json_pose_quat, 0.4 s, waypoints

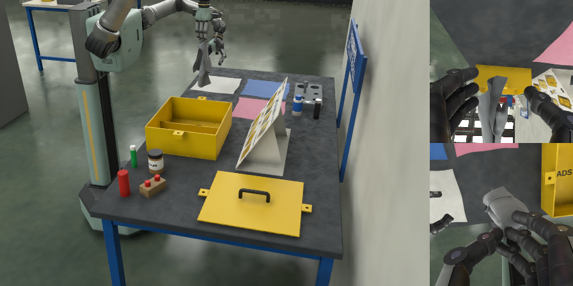R 506 24 372, -1 -1 -100, -9 -100 1, 0, tips 0 -6 144, 23 22 146, 0 11 147, -23 -3 145. L 514 211 184, 0 -76 -65, 100 0 0, 60, tips 0 40 145, 23 -38 146, 0 -38 147, -23 -38 146. Base. Camera 970 -1943 912, -17 85 -49, 98 21 1
{"right": {"position": [0.506, 0.024, 0.372], "rotation": [0.004, 0.999, -0.045, -0.005], "gripper": 0.000, "thumb": [0.000, -0.006, 0.144], "index": [0.023, 0.022, 0.146], "middle": [0.000, 0.011, 0.147], "ring": [-0.023, -0.003, 0.145]}, "left": {"position": [0.514, 0.211, 0.184], "rotation": [0.298, 0.644, 0.640, -0.296], "gripper": 0.060, "thumb": [0.000, 0.040, 0.145], "index": [0.023, -0.038, 0.146], "middle": [0.000, -0.038, 0.147], "ring": [-0.023, -0.038, 0.146]}, "base": [0.000, 0.000, 0.000]}

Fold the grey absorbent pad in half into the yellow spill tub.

{"right": {"position": [0.500, 0.028, 0.370], "rotation": [0.005, 0.999, -0.044, -0.003], "thumb": [0.000, -0.001, 0.142], "middle": [0.000, 0.006, 0.145], "ring": [-0.023, -0.004, 0.145]}, "left": {"position": [0.510, 0.213, 0.186], "rotation": [0.300, 0.644, 0.639, -0.295], "index": [0.023, -0.039, 0.146], "ring": [-0.023, -0.038, 0.147]}, "base": [0.000, 0.000, 0.001]}
